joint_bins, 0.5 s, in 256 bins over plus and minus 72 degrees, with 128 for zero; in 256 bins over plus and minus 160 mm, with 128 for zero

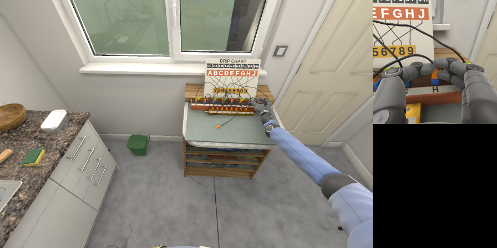R joints 35 37 -45 60 17 -10 147, 1114 -538 947, 98 -13 -15, -14 -99 -6, 0, tips 0 -12 157, 15 5 158, -15 14 161. Torso joints 895. Base. Camera 138 -7 1710, 68 2 -73, 2 -100 -1

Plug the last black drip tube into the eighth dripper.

128 128 128 128 128 128 128 34 128 106 138 128 150 135 128 148 136 128 128 128 128
